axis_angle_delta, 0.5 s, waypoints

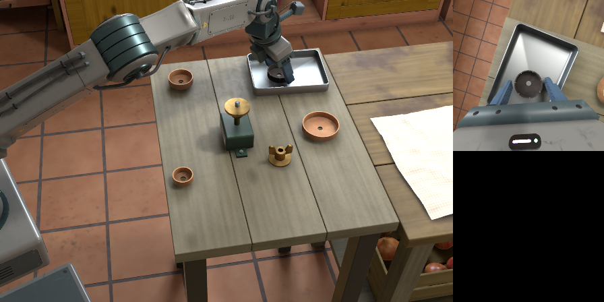R 822 30 26, 35 1 -94, 3 -100 0, 69. Camera 126 -851 934, 36 58 -73, 85 -52 1

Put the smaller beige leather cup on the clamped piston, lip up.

position: -5.2 2.6 3.5; rotation: 0.24 0.68 -0.69 0.2
